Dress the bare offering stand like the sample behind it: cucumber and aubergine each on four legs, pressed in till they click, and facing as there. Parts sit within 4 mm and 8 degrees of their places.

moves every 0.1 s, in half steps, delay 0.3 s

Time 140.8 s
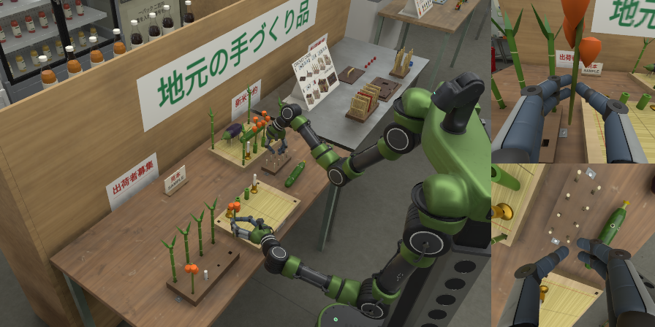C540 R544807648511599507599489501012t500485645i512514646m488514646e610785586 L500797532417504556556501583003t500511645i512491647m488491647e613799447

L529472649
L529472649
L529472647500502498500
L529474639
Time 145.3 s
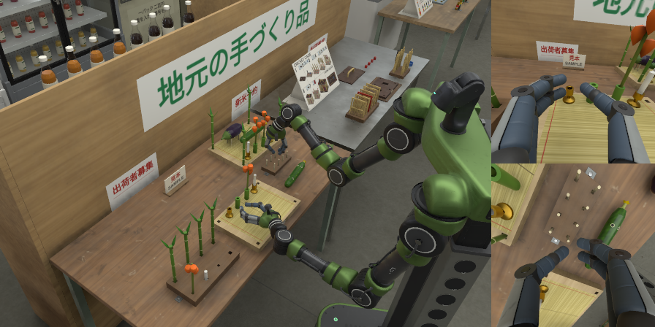C540 R544807648511599507599489501012t500485645i512514646m488514646e610785586 L507810552419506558558501581020t500519646i512482646m488482646e610798454

L452506344500506502500
L452506344500506502500
L452506344500506502500
L452508344500506500500
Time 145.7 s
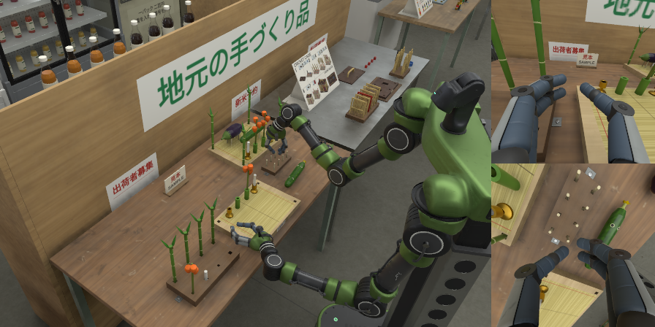C540 R544807648511599507599489501012t500485645i512514646m488514646e610785586 L499812525421505561561502579020t500519646i512482646m488482646e612799446

L452508344500506500500
L450508344500506500500
L452508344500506500500
L450508344500506502500
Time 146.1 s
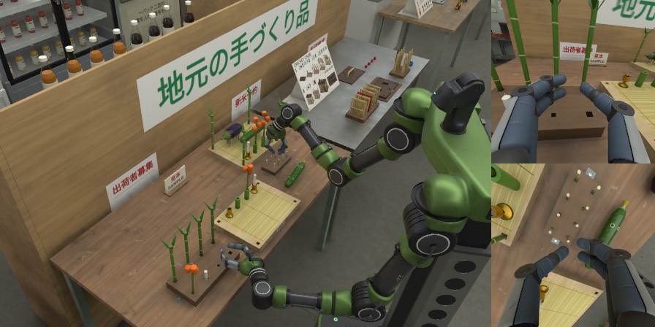C540 R544807648511599507599489501012t500485645i512514646m488514646e610785586 L490813500424504564565502576020t500519646i512482646m488482646e608798442

L446508346500506502500
L441506360500506502500
L433504416
L427500481498504500500
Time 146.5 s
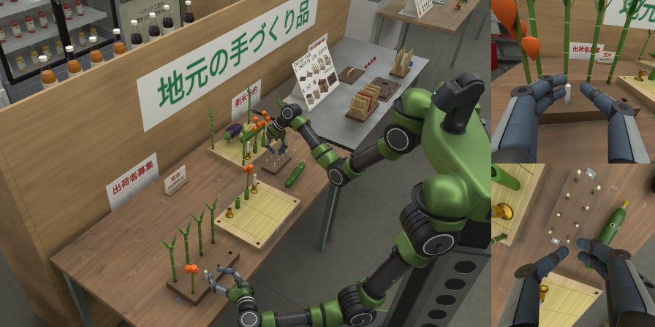C540 R544807648511599507599489501012t500485645i512514646m488514646e610785586 L482815474426504567568502574020t500519646i512482646m488482646e597795435

L431500530
L442498546
L465498535
L485498519
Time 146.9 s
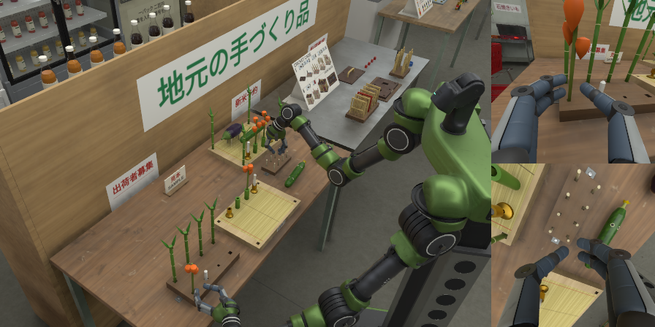C540 R544807648511599507599489501012t500485645i512514646m488514646e610785586 L470816461428503570570503572020t500519646i512482646m488482646e580786427

hold
L502498500
hold
hold
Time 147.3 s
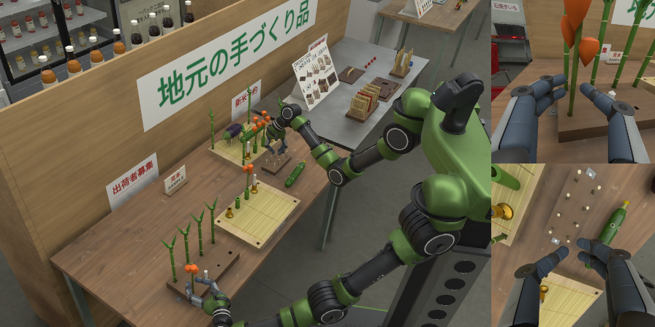C540 R544807648511599507599489501012t500485645i512514646m488514646e610785586 L464816466429504570570503571020t500519646i512482646m488482646e570780429

hold
L502500500502498500500t500495500i500504500m500503500
Lm500504500
Lt500495500i500504500m500504500
L502498498502500500500t500495500i500504500m500504500
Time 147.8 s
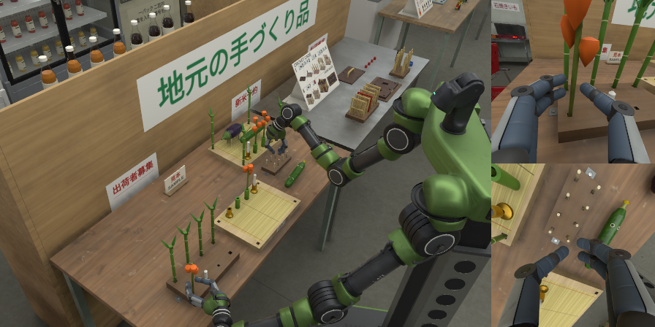C540 R544807648511599507599489501012t500485645i512514646m488514646e610785586 L464816467428504570570503571020t500519646i512482646m488482646e570780429

Lt500495500i500504500m500504500
L502498498t500495500i500504500m500504500
Lt500494500i500505500m500504500
L504494500t500498499i500501500m500501500
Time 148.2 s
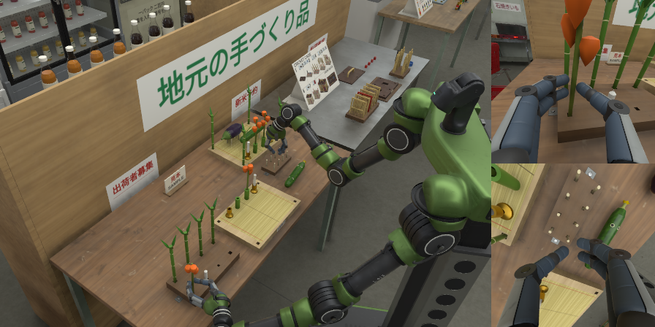C540 R544807648511599507599489501012t500485645i512514646m488514646e610785586 L464816467428503569569502572009t500512646i512486646m488487646e571780429

L504470500t500495498i500503499m500503499
L502438500t500493496i500505497m500505497
L504398502
L508372512500500500500t500492497i500506498m500506498
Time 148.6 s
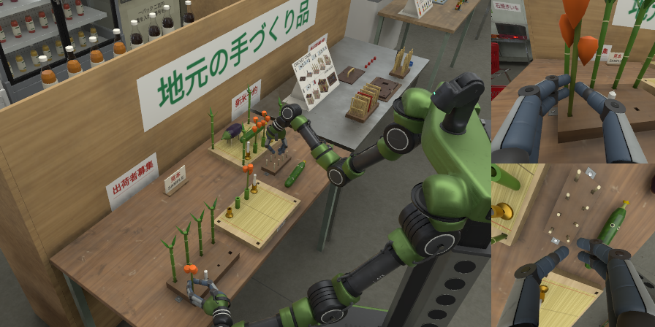C540 R544807648511599507599489501012t500485645i512514646m488514646e610785586 L464816466428503569569502572005t500510646i512488647m488488647e570780429

L532386547t500493497
L557420588
L578456621
L587476635502500500500
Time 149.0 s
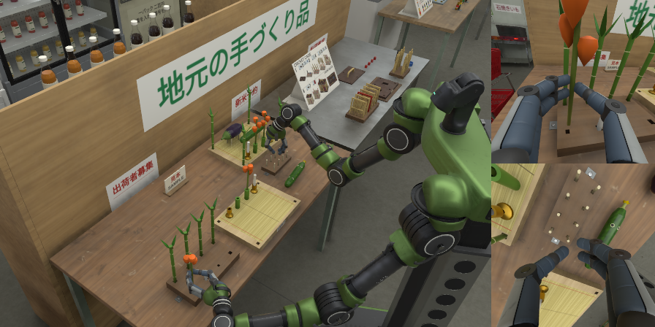C540 R544807648511599507599489501012t500485645i512514646m488514646e610785586 L464799468428504569569502572004t500509645i512488646m488488646e576784430

L589484639
L589488639
L589488639
L589490639500502498500
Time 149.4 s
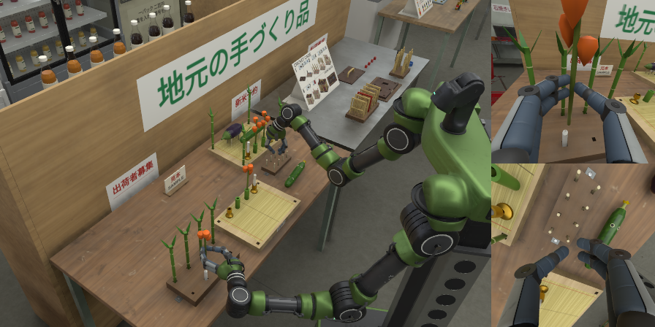C540 R544807648511599507599489501012t500485645i512514646m488514646e610785586 L476791487428504569569502572003t500509645i512488647m488489647e589792437

L589490639
L587488639
L587488639
L587488639502500500500
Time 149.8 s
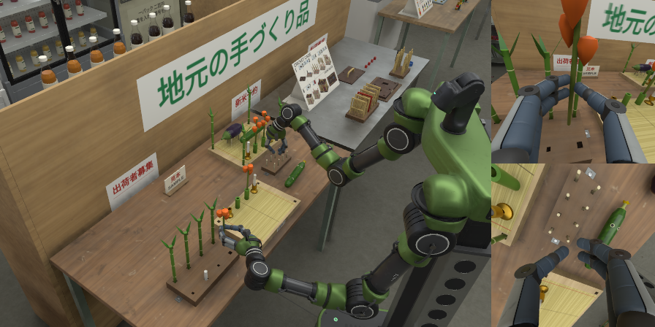C540 R544807648511599507599489501012t500485645i512514646m488514646e610785586 L491790511428505569569501572003t500509645i512488647m488489647e603797443

L589490637
L583488637502500498500
L557490642
L521490645
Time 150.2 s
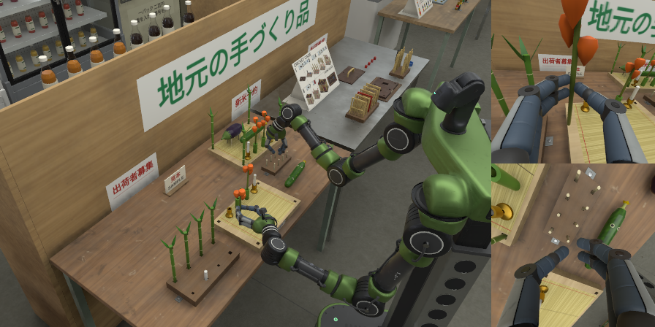C540 R544807648511599507599489501012t500485645i512514646m488514646e610785586 L506788535428505569569501572003t500509645i512488647m488489647e611798447

L471494637500502500500
L430496623
L417502595
L428508569
